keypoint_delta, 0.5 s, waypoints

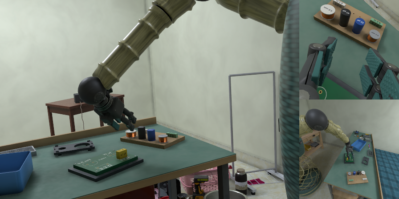R -114 288 1224, 32 64 70, 91 1 -43, 50. Camera 421, -1 17 99, 100 8 0

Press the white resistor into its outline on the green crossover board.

R575498616387499475398498557
